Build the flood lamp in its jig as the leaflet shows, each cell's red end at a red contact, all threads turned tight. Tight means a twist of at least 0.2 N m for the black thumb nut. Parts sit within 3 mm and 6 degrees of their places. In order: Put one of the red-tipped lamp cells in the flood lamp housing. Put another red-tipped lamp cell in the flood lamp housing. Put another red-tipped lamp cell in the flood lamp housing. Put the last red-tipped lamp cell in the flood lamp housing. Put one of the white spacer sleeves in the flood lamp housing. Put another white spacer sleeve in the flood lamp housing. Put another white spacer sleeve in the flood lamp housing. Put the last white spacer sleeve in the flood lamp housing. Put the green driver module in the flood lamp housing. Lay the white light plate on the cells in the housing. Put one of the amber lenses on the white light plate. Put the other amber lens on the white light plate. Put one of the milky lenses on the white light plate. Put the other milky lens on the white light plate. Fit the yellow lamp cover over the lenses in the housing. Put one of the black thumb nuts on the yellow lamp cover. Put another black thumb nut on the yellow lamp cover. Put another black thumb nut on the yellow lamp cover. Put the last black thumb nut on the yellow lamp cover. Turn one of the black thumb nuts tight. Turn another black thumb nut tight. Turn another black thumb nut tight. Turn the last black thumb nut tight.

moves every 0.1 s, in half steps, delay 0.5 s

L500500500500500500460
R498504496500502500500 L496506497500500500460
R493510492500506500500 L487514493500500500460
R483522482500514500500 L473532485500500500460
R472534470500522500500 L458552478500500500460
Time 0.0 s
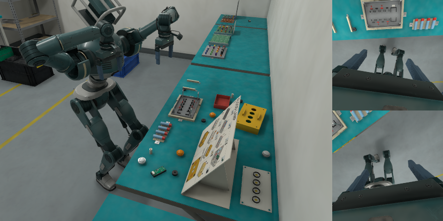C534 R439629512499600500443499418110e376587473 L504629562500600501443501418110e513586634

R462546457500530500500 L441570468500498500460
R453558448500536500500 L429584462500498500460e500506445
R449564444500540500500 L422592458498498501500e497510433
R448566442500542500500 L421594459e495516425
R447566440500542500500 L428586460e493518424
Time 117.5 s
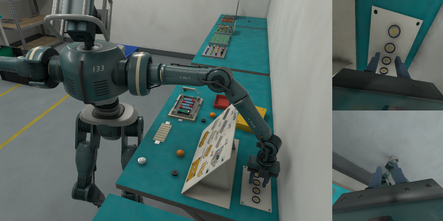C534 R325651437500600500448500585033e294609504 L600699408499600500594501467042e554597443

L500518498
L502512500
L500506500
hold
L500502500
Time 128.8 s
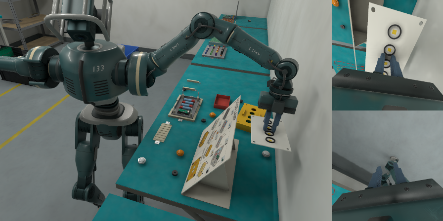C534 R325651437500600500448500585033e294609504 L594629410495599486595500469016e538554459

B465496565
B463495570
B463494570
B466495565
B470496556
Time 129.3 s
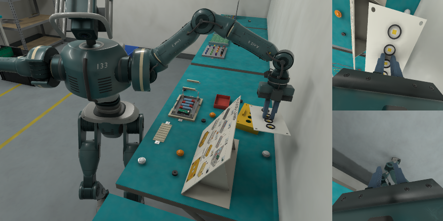C534 R331651434500600500440500580033e293609500 L601629433496599485598500478016e540554473

B477497545
B485498530
B493500514
B498502506
B500506510
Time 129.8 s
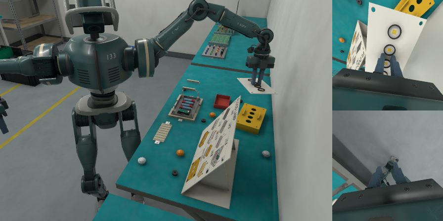C534 R347651432500600500422500563033e294609485 L609629498500599484600500503016e540554521

B498510520
B496515530
B494519538
B493523546
B491526553
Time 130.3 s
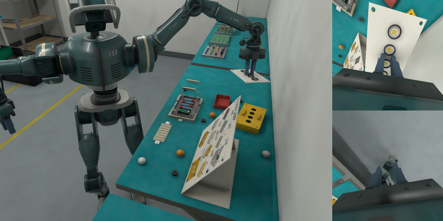C534 R353651431500600500417500556033e296609480 L608629518501599485599500511016e537554539

B490529559
B490532565
B489534570
B488535574
B488536576
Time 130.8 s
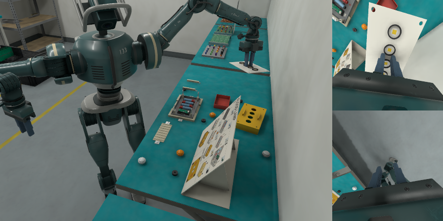C534 R374651428500600500410500544033e309609470 L616629548503599485597500524016e541554557

B488537577
B487538577
B487538576
B488536575
B489535573
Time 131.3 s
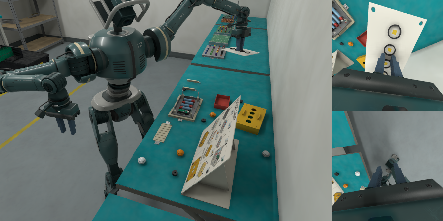C534 R414651431500600500402500520033e340609455 L618629608507599486588500548016e544554597

B490533568
B490531563
B491528558
B492525551
B494521543
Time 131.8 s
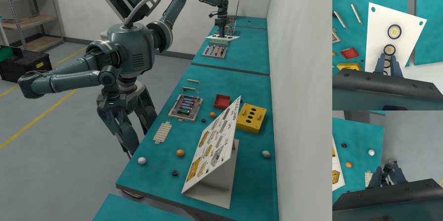C534 R457651446500600500400500492033e379609448 L602629674511599489571501571016e534554642

B495517536
B496513528
B497509519
B499505509
hold
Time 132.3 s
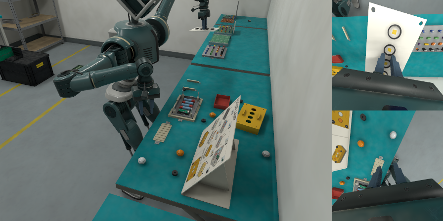C534 R486651465500600500404500471033e411609451 L578629719513599491554500584016e518554674

hold
hold
hold
hold
hold
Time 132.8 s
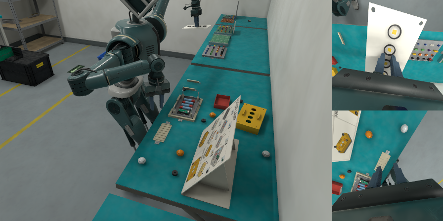C534 R495651473500600500407500463033e423609453 L568629733513599492547500588016e509554686

hold
L500500500
hold
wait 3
R500506500 L500504500
R500520500e500518500 L500518500e500518500
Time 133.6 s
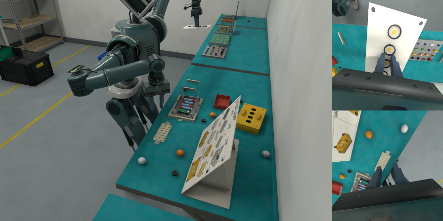C534 R495651473500600500407500463033e423609453 L568629733513599492547500588016e510554686

R500536500e500536500 L500534500e500534500
R500546500e498542500 L500546498e500542500
R500546500e498540500 L500544500e500542500
R498546500e498542500 L498544500e500542500
R500542500e500542500 L498540500e498542500
R500530498e502542500 L500528498e498538498
R500514498e502528500 L500512498e499524496
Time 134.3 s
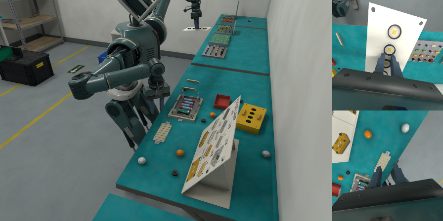C534 R495657473500600500407500463033e423612454 L568634733513599492547500588016e510558686

L500500500e500506498
hold
hold
hold
hold
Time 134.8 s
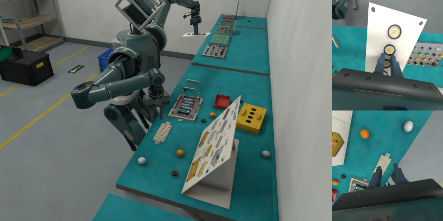C534 R495667473500600500407500463033e423624454 L568645733513599492547501588016e510569686

hold
hold
hold
R500500500
L500498500
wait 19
L495502497498500500500
L487508494496500503500
L478514490495502505500e483504509
L469522486491504506500e477508517
L461530479487504507500e471510520
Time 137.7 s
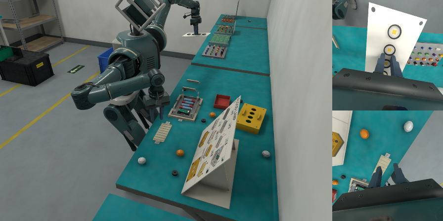C534 R495667473500600500407500463033e423624454 L568645733513599492547500588016e510570686

L456536472485506509500e468510522
L450538465484508511500e462514526
L447544455482512512500e459520528
L447548447480514512500e457526529
L448548439478518512500e457532531
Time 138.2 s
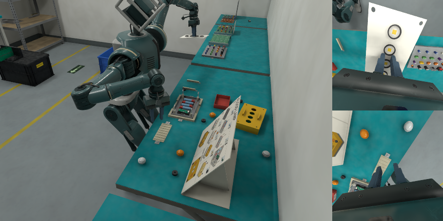C534 R495667473500600500407500463033e423625453 L562649730510599487549507587016e506571688

L448546431478524512500e455536533
L453546424480528510500e457542533
L456544421481532510500e461548532
L461540416483536507500e463554531
L467534415486540503500e469556528
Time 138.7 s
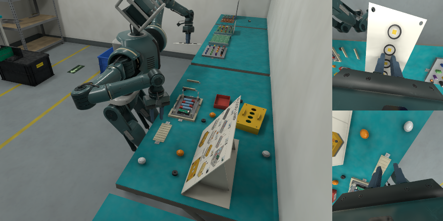C534 R495667473500600500407500463033e423625453 L549661719498596471555526579016e496576695

L474528417488542500500e475560527
L481522422491544498500e483564526
L486518425497546493500e488560521
L493512430500546490500e493558518
L498506437504544487500e501560516
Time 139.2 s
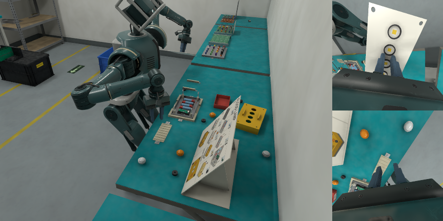C534 R495667473500600500407500463033e423625453 L537672698479589459572542555016e485587703

L506502444507544482500e505554513
L511498449508542478500e506550511
L514494455510538478500e512544508
L517490460512534477500e517536505
L518488466512530477500e515534505
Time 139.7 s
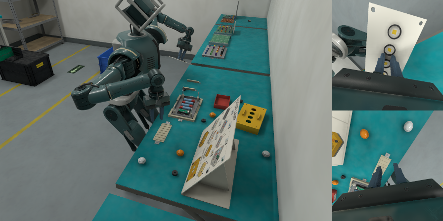C534 R495667473500600500407500463033e423625453 L533678679468589467590539519016e481603709

L519486472512528475500e513530504
L518486476510524478500e516522501
L516486479508518480500e513520502
L515484483509514482500e511516502
L512488488508512486500e511512502
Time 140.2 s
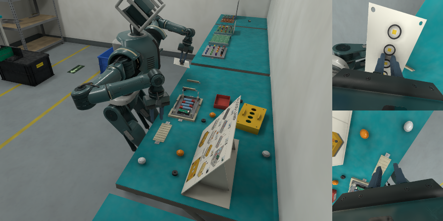C534 R495667473500600500407500463033e423625453 L536677666479597487597520487016e483616712

L508492490504508491500e510508500
L505494495503504493500e504508501
hold
hold
hold
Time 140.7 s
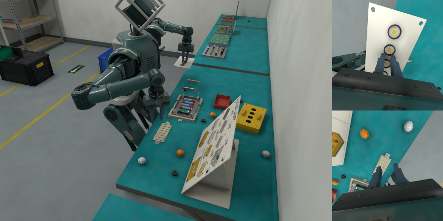C534 R495667473500600500407500463033e423624453 L541673661496600498595503470016e487622712

hold
L498490492
L499478482
L501458463
L500442445
L500426425
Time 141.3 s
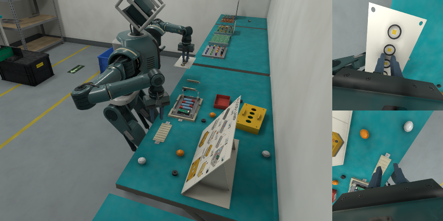C534 R495667473500600500407500463033e423625453 L542673660500600500595500468016e488623712

L499420411498500502500
L500426402
L497442399
L497472399500498500500
L499504400e602480426
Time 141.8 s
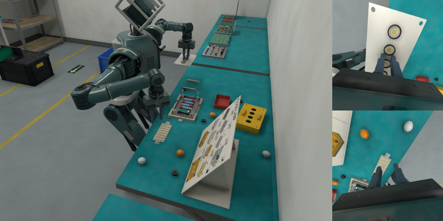C534 R495667473500600500407500463033e423625453 L541663651500600500595500468016e497623712

L500540402e585490425
L500568402498498500500e577508422
L498586407e570526417
L499592409e562532419
L500582404e559534405
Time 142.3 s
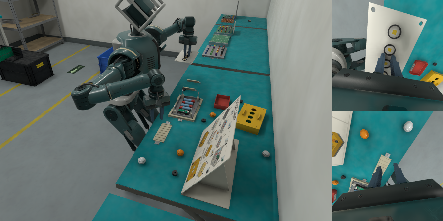C534 R495667473500600500407500463033e423625453 L541649625500600501595500469016e532618697

L501566398e552530390
L499544400498498500500
L500528413
L500514437
L502508455
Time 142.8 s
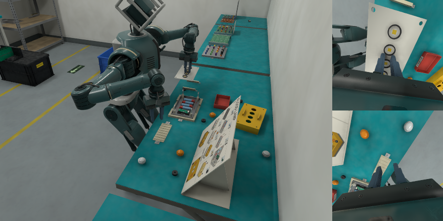C534 R495667473500600500407500463033e423625453 L541668600500600501595500470016e552621675

L501502473
L501500485
hold
hold
hold
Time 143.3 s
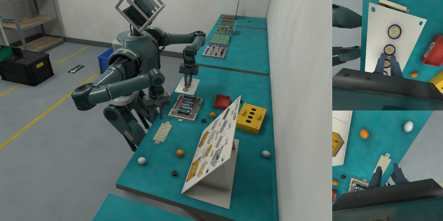C534 R495667473500600500407500463033e423625453 L541677577500600500595500470016e562627650

hold
B502499496
B506498488
B508498484
B506499488
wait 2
